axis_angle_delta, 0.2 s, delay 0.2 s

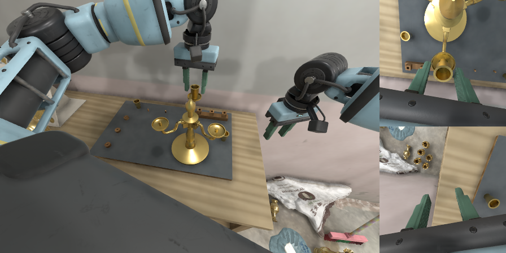R 542 -92 128, -1 0 -100, -63 78 0, 45. L 529 187 226, -5 -2 -100, -16 99 -1, 42. Base. Head 26 50. Camera 171 33 496, 58 28 -76, 43 -90 0

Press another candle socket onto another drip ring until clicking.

right position: 0.0 0.0 -0.1
left position: 0.5 1.7 2.9; rotation: 0.11 0.99 0.04 0.9
base: 0.0 0.0 0.0
